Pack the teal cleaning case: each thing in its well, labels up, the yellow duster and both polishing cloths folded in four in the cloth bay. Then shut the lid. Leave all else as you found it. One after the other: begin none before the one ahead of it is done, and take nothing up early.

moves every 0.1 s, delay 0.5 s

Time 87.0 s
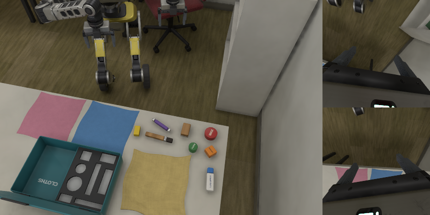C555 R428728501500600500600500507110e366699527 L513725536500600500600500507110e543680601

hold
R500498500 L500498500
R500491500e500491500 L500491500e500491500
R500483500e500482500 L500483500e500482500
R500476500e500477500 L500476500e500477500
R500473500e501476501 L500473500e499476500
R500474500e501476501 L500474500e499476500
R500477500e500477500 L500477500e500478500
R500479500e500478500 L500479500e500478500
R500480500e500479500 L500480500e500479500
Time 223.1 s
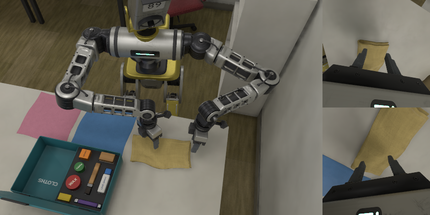C555 R488765390502600491566492425065e416695402 L533757381482598489487486402051e603708429

R507503495502485501500 L511494491504500504500
R507505495502485501500 L510495491503501503500
R507509496502484501500 L509495492503501503500
R507514497501485501500 L507495493
R507517498500486501500 L506496494502500502500
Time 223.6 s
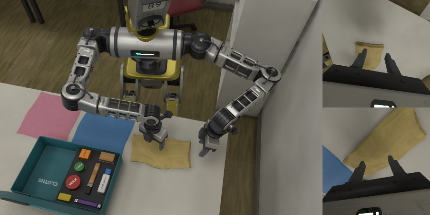C555 R491765387501600497585497447065e421696401 L540754375473596496487493401051e604707430

R506516498500487500500 L506497496502500502500
R505514499500489500500 L505498496502500502500
R503510499499493500500 L504498497
R502506499500496500500 L502499498
R501503500500498499500
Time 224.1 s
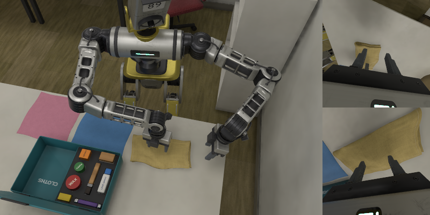C555 R495769385500600500595500470065e426699401 L545751372468595501487497401051e604706429

hold
R500500500500500500500
hold
hold
R500503500
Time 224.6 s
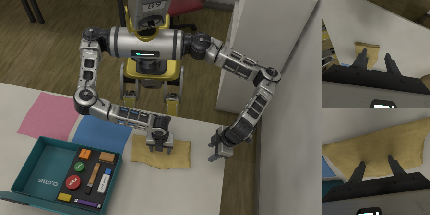C555 R497775384500600500599501486065e429702401 L547750370466594504487499401051e603706429

R500505500
R500506500
R500505500
R500505500
R500504500
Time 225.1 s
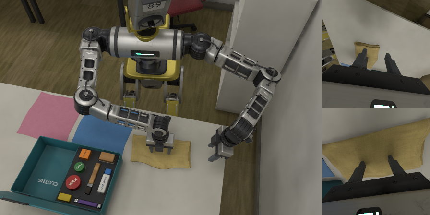C555 R497776385500600500599500487065e429703401 L547750370466594504487499401051e603706429

R500503500
R500503500
hold
hold
R500503500500500500493
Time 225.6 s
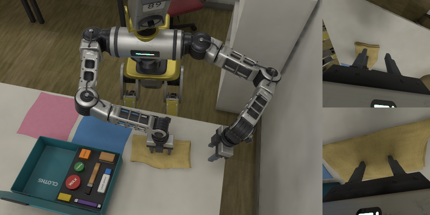C555 R497778385500600500599500487065e430704401 L547750370466594504487499401051e603706429

hold
R500502500500500500493
hold
R500503501500500500493
hold
R500502501500500500493
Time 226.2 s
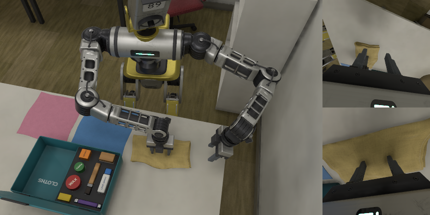C555 R497779385500600500599500487058e430704401 L547750370466594504487499401051e603706429

hold
R499503500500500500493
hold
R499502500501500500493
hold
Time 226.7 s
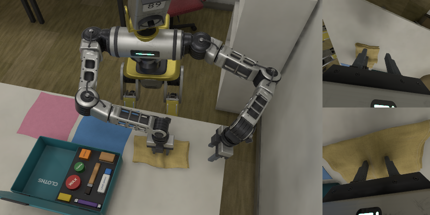C555 R498779385500600500599500487040e430704401 L547750370466594504487499401051e603706429

R500503500500500500493
hold
R500502500500500500493
hold
R499503500500500500494
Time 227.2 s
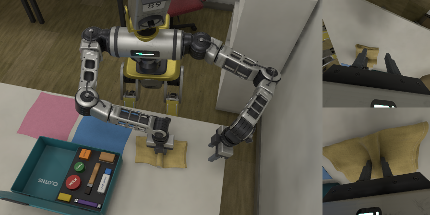C555 R498779385500600500599500487027e430704401 L547750370466594504487499401051e603706429

hold
hold
hold
R499503501500500501496
hold
